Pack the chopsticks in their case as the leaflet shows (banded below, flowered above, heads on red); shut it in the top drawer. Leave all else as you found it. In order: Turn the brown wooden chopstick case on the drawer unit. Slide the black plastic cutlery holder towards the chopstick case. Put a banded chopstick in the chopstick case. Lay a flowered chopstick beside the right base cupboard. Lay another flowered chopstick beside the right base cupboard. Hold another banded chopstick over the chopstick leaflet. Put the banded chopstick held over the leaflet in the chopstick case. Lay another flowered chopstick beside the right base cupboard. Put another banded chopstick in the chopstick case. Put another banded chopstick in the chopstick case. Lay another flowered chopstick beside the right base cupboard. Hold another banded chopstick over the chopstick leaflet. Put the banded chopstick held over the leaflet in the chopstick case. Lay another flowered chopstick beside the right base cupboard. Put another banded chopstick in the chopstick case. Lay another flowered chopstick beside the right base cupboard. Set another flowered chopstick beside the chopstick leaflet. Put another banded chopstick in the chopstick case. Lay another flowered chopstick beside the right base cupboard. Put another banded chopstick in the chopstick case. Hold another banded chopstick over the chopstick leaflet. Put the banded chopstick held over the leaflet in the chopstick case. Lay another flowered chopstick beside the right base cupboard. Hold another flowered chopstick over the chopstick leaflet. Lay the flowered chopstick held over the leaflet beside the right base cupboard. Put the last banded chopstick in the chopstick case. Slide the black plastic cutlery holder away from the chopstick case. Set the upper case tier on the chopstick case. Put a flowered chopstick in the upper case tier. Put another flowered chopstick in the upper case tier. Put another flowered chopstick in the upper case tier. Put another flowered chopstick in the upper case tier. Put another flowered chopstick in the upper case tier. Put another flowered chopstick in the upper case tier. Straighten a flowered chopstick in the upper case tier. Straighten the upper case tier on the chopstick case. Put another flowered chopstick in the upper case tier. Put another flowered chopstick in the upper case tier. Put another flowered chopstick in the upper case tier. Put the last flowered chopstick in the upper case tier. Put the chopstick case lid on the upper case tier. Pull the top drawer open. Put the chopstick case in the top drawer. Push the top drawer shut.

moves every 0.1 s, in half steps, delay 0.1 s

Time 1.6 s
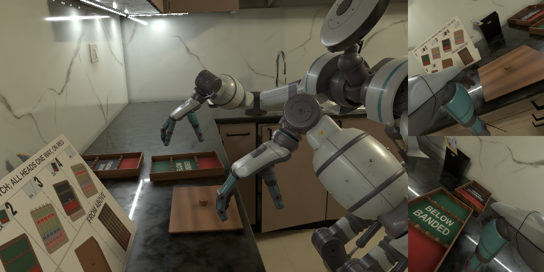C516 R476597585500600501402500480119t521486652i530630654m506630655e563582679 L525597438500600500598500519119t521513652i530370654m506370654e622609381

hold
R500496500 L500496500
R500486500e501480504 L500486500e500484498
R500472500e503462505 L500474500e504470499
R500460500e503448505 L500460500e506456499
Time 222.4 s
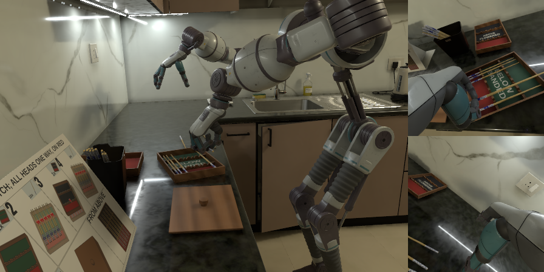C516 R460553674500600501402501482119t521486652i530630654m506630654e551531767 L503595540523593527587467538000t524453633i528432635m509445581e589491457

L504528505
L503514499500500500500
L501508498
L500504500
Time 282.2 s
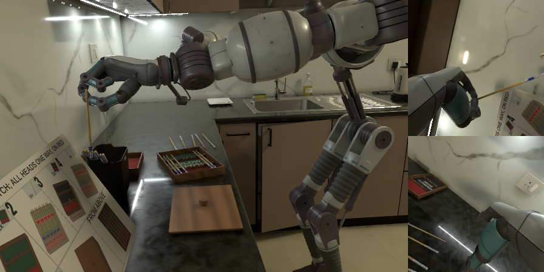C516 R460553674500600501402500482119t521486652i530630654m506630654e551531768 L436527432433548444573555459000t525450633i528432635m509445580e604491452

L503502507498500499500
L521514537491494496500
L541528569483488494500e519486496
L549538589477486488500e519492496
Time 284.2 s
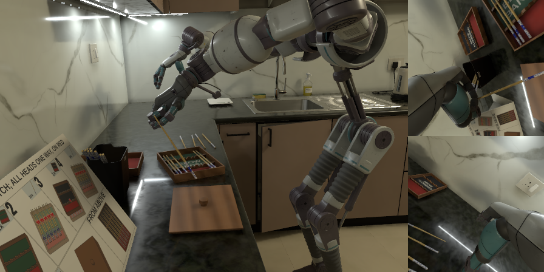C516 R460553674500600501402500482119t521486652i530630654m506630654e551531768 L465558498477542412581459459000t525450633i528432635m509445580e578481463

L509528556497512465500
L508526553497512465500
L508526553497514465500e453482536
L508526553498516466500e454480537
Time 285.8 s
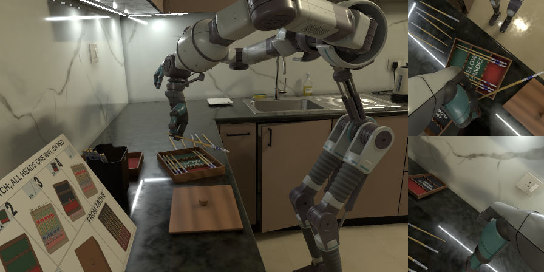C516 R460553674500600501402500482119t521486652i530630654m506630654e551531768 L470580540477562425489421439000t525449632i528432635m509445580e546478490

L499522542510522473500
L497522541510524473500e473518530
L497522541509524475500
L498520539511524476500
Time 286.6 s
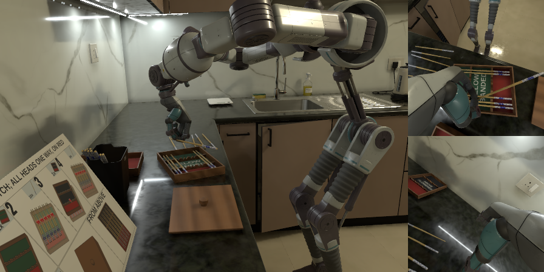C516 R460553674500600501402500482119t521486652i530630654m506630654e551531768 L470590557479580444442444441000t525449632i528432635m509445580e535489502

L494520539514524478500
L494522539514524478500e475532539
L495522537517524478500e479530536
L492522538519524479500
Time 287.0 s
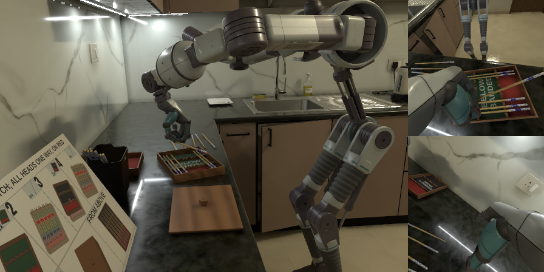C516 R460553674500600501402500482119t521486652i530630654m506630654e551531768 L469594566484589457424461448000t525449632i528432635m509445580e530496508

L492522535517524480500
L493520533516522482500
L494518527514518485500
L496518517508512491500
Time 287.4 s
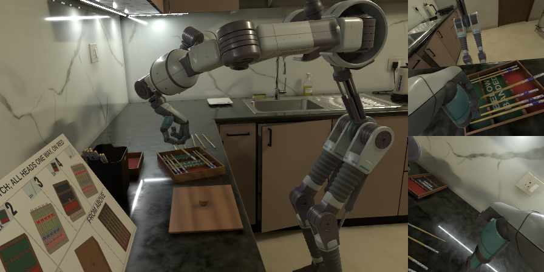C516 R460553674500600501402501482119t521486652i530630654m506630654e551531768 L468599574491595471412479458000t525449632i528432635m509445580e527504516

L498520506
L500514500
L501510498
hold
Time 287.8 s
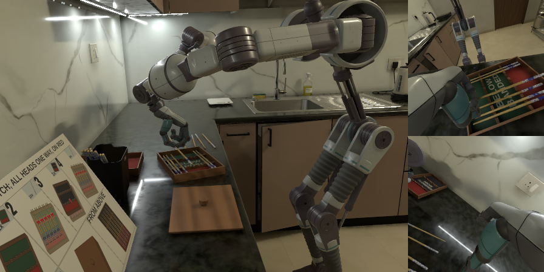C516 R460553674500600501402500482119t521486652i530630654m506630654e551531768 L467602575493596473410482461000t525449632i528432635m509445580e525508519

hold
L500500500
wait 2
L500522500501500510500e504496491
L498540499500498519500
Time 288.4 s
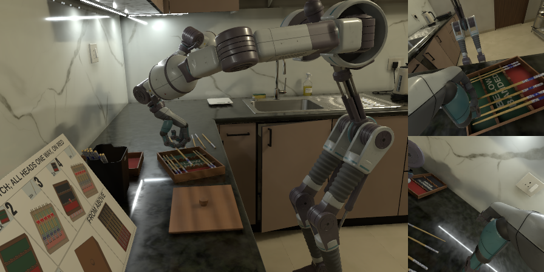C516 R460553674500600501402500482119t521486652i530630654m506630654e551531768 L467602575492596473410482461000t525449632i528432635m509445580e525508519

L500538500499498516500
L500522500500500507500
L500516500
L500514500
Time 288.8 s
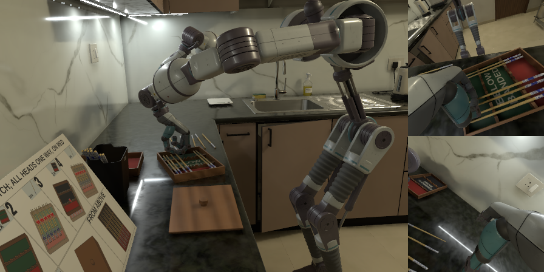C516 R460553674500600501402500482119t521486652i530630654m506630654e551531768 L467609575484595472412473460000t525449632i528432635m509445580e526509516

hold
L500502500
hold
hold
Lt500499500i500501500
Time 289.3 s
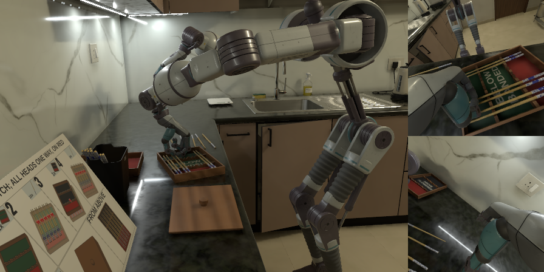C516 R460553674500600501402500482119t521486652i530630654m506630654e551531768 L467611575484595473412473460000t525449632i528432635m509445580e527510517

Lt501500500i500501500
Lt500501500i500499500
hold
Lt500502500i500498500
Lt499505500i499495500m500501505
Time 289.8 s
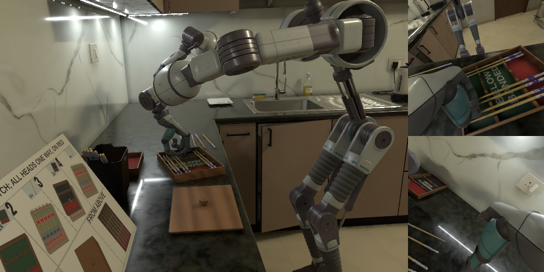C516 R460553674500600501402500482119t521486652i530630654m506630654e551531768 L467611575484595473412473460000t525450633i528432635m509445580e527510517

Lt500507500i499494500m500501508
Lm500501509
Lm500500507
Lm500500505
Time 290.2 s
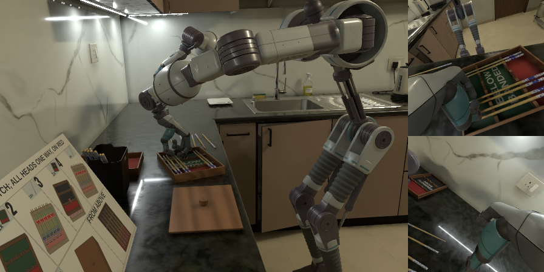C516 R460553674500600501402500482119t521486652i530630654m506630654e551531768 L467611575484595473412473460000t524456633i527426635m509446588e527510517

L500492500
L501476503
L500458500e503472492
L498446496499498502500e502464489
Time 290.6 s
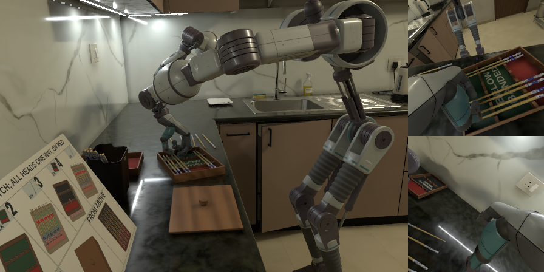C516 R460553674500600501402501482119t521486652i530630654m506630654e551531768 L467609575484595473412473460002t525458633i527425635m509446592e527509516

L494446484495492504500e505462484
L491458473489482510500e508466481
L489464462485474516500e510462478
L488470459484470518500e512462477
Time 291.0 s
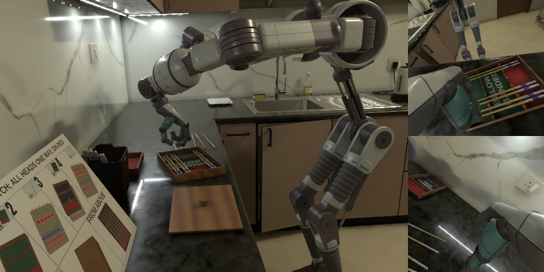C516 R460553674500600501402500482119t521486652i530630654m506630654e551531768 L466599572482593468416468456002t525458633i527425635m509446593e528502513

L488470456484470518500
L485470457484470518500
L486472455485470519500
L486472455485470519500
